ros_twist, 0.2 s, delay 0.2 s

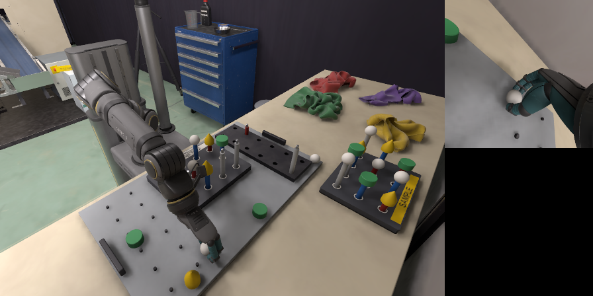R 583 -138 30, 0 0 -100, 100 -9 0, 28, tips 13 18 104, 20 58 105, 5 58 105. Base. Camera 799 -297 514, -57 55 -61, 70 71 -1

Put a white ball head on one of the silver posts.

twist: {linear: {x: 0.000, y: 0.000, z: 0.000}, angular: {x: 0.00, y: 0.00, z: 0.00}}
gripper: {position: 0.012}
thumb: {thumb_x: 0.000, thumb_y: 0.025, thumb_z: -0.004}
index: {index_x: -0.002, index_y: 0.009, index_z: -0.001}
middle: {middle_x: -0.002, middle_y: -0.008, middle_z: -0.002}
cmd_vel: {linear: {x: 0.000, y: 0.000}, angular: {z: 0.00}}
